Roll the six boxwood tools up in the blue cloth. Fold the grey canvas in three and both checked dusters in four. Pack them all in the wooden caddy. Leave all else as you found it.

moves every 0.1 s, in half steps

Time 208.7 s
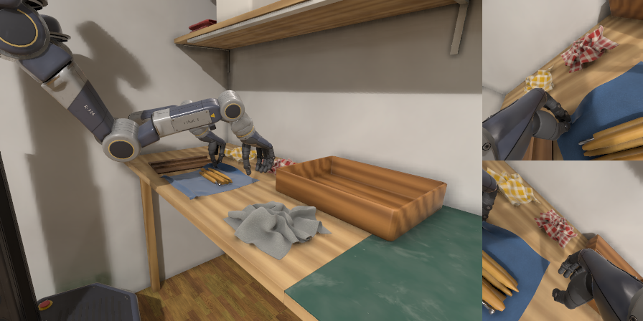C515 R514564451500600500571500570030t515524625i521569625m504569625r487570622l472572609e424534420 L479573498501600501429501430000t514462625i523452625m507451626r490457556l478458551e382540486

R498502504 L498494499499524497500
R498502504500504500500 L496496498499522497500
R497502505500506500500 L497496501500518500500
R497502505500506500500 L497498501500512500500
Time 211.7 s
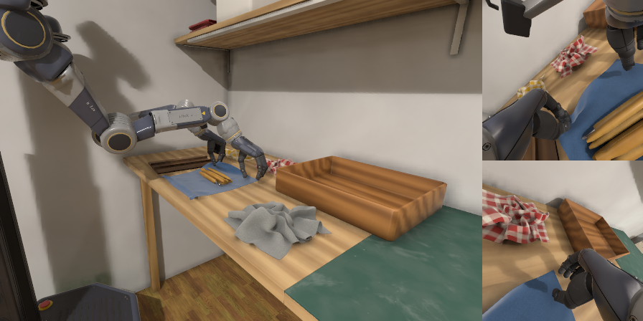C515 R513572463501600500599499487030t515524625i521569625m504569625r487570622l472572609e416531430 L479572498501600501414501449000t514462625i523452625m507451626r490457556l478458551e380541488

hold
hold
R497500501500498500500
R497502505500494500500
R496502509500490500500
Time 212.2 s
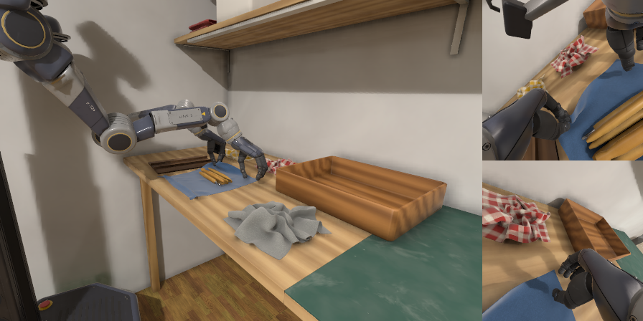C515 R513572463501600500599499489030t515524625i521569625m504569625r487570622l472572609e416531430 L479572498501600501414501449000t514462625i523452625m507451626r490457556l478458551e380541488

R496502509500488500500
R497502510501488498500
R497502510501490498500
R497502507500492500500
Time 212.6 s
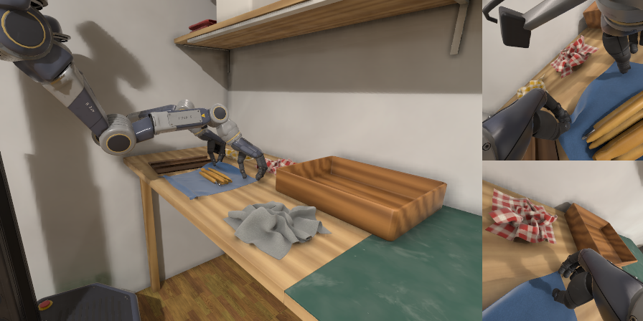C515 R512573466502600500600498497030t515524625i521569625m504569625r487570622l472572609e416532429 L479572498501600501414501449000t514462625i523452625m507451626r490457556l478458551e380541488

R497502505500494500500
R499502502
R498504499
hold
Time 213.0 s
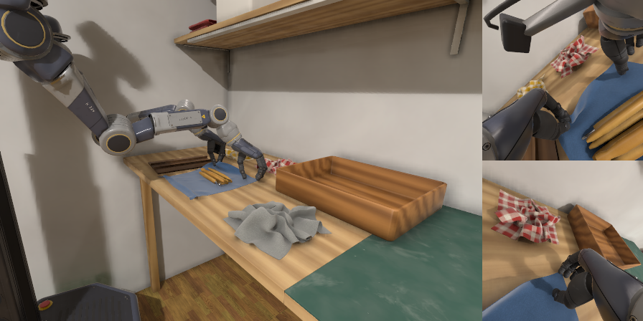C515 R512574467502600500600498500030t515524625i521569625m504569625r487570622l472572609e416532429 L479572498501600501414501449000t514462625i523452625m507451626r490457556l478458551e380541488

R498502499
R498502499
hold
hold
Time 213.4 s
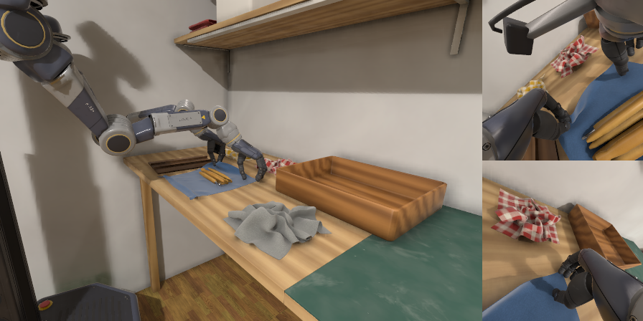C515 R512575467502600500600498500030t515524625i521569625m504569625r487570622l472572609e416532429 L479572498501600501414501449000t514462625i523452625m507451626r490457556l478458551e380541488

R496500498t500507500i500496500m500495500r500494500l500495500e497496505
R494500499
R491500500i500495500r500494500l500495500
R492500498t500506499i500495500m500495500r500494500l500494500
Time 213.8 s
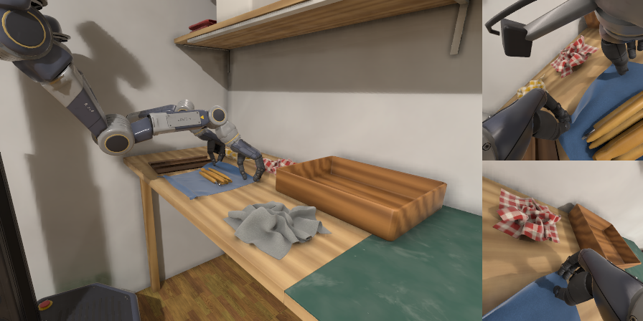C515 R511575467502600500600498500019t515530625i521565625m504564625r487563622l472567609e415532429 L479572498501600501414501449000t514462625i523452625m507451626r490457556l478458551e380541488

R492500498t500506499i500495500m500495500r500494500l500494500
R492500498t500505500i500495500m500495500r500494500l500494500
R494500499i500495500m500495500r500494500l500494500
R494500499t500504500i500495500m500495500r500494500l500494500
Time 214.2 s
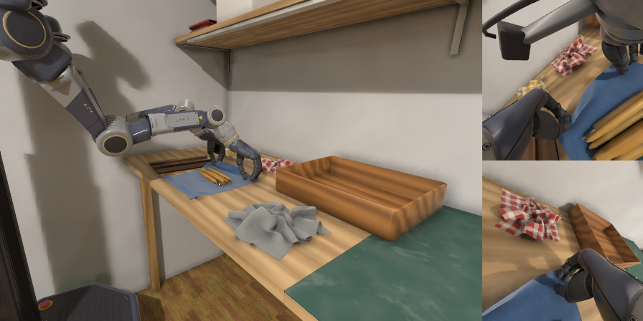C515 R510575467502600500600498500008t515535625i521559625m504558625r487556622l472559609e414533429 L479572498501600501414501449000t514462625i523452625m507451626r490457556l478458551e380541488

R492500498t500505500i500495500m500495500r500494500l500494500
R492500498t500505500i500495500m500495500r500494500l500494500
Rt499504500i500495500m500495500r500494499l500494500
Rt499505500i500494500m500495500l501494500
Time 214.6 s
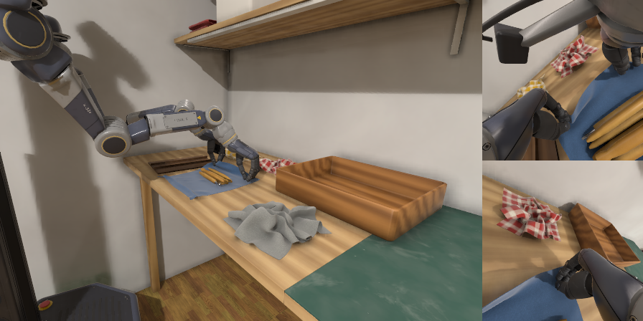C515 R509575466501600500600499500000t515540625i521553626m504552625r487548622l472552610e413533429 L479572498501600501414501449000t514462625i523452625m507451626r490457556l478458551e380541488

Rt499506500i500494499m500495500
Ri500494499m500495500
Rt500505498i500496498m500499499
Rt501513496i499491497m500495498
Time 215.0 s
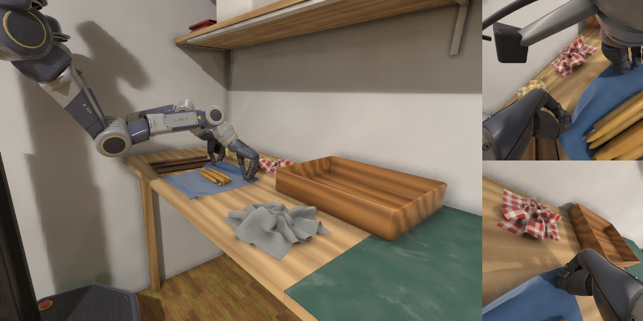C515 R509575467502600500600498500000t515541626i522550625m504549625r487547621l473549610e413533429 L479572498501600501414501449000t514462625i523452625m507451626r490457556l478458551e380541488

Rt502521492i498488495m501494497
Rt502523492i498488495
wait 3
Rm500494497
R501498498
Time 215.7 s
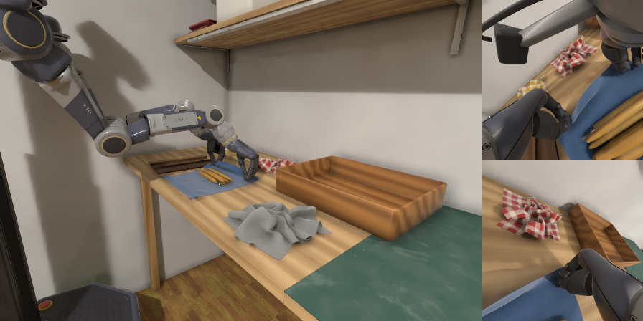C515 R509575467501600500600499500000t514543625i520551626m504547626r487547621l473549610e413533429 L479572498501600500414501449000t514462625i523452625m507451626r490457556l478458551e380541488

R505492498499500502500
R508490497t503518493i500489495m501497498r500501501l499502500
R507492499t502504498i501500499m500508501r500509501l498509501
R504496500502500501500t501487499i501514500m499521502r500520502l498522501
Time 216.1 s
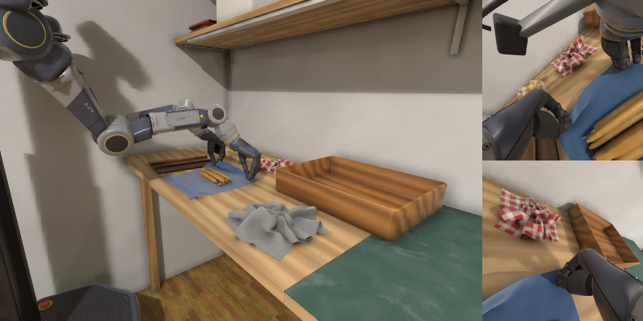C515 R510574466500600500600500500000t515544625i522552626m504549626r487549622l472551610e414532429 L479572498501600501414501449000t514462625i523452625m507451626r490457556l478458551e380541488

R504498500t501482500i500517501m500523502r500519500l500521500
R504498500i500514500m500512499r501512499l501515499
R504498502t500487500i499510500m501507498r501508499l502506499
R504498502500500500500l501503499
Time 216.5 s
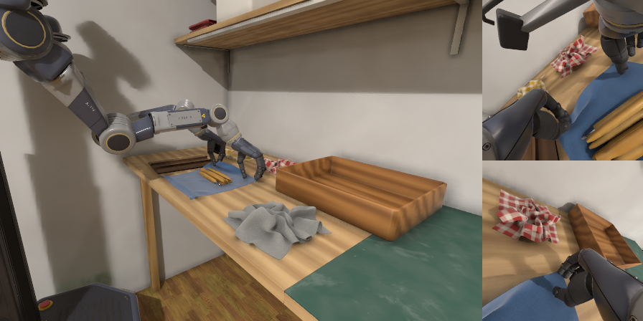C515 R512574467500600501600500500027t516527625i521568626m504568626r488568622l472572610e416531430 L479572498501600501414501449000t514462625i523452625m507451626r490457556l478458551e379541488

Rr500504500
R500500500
R500500500
hold
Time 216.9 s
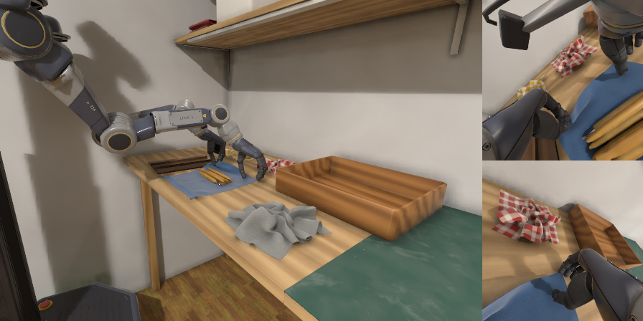C515 R512574467500600500600500500034t515523624i521571626m504571625r488572622l473574609e416531430 L479572498501600501414501449000t514462625i523452625m507451626r490457556l478458551e379541488

R498500499
R498502499
hold
R499502497
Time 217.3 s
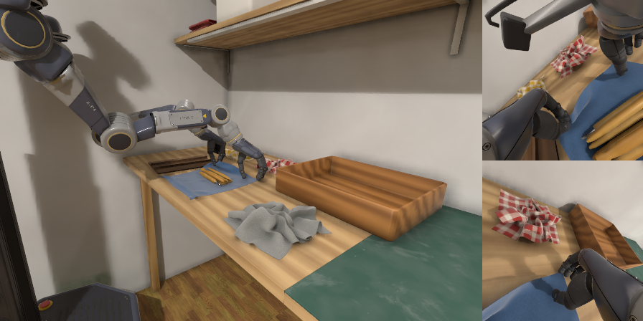C515 R512574467500600500600500500034t515523624i521571626m504571625r488572622l473574609e416531430 L479572498501600501414501449000t514462625i523452625m507451626r490457556l478458551e379541488

R499504497
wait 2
Ri501500499
R496500498499500502500t500505500i500494499m500496500r500496500l500496500
R496500500t500506500m500495500r500495500l500495500
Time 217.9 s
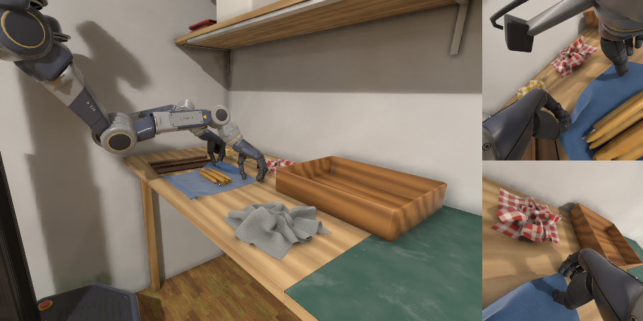C515 R512575467499600500600501500032t515523624i521570625m504571625r488571622l473573609e416531430 L479572498501600501414501449000t514462625i523452625m507451626r490457556l478458551e379541488

R494500499i500496500m500495500r500495500l500495500
R494500499t500505500i500496500m500495500r500495500l500495500
R494500499t500504500i500496500m500495500r500495500l500495500
R494500499t500504500m500495500r500495500l500495500
